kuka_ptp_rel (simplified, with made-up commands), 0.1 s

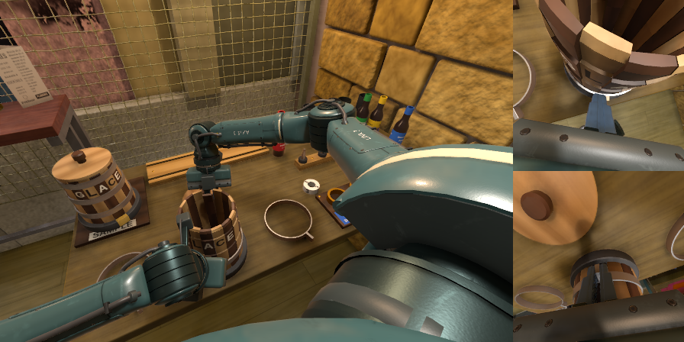R joints 73 44 -90 75 -78 85 65, 468 -247 926, -31 23 -92, -59 -81 0, 7. L joints 66 3 -98 107 41 -77 64, 334 -135 935, 32 -31 -90, -71 -71 0, 0. Torso joints 487. Base. Head -43 41. Camera 90 -57 1423, 55 -51 -66, -68 -73 0

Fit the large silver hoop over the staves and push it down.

R: PTP_REL {A1 -0.04, A2 -0.02, A3 0.02, A4 -0.07, A5 0.02, A6 0.02, A7 -0.27}
R: GRIP(0.1)
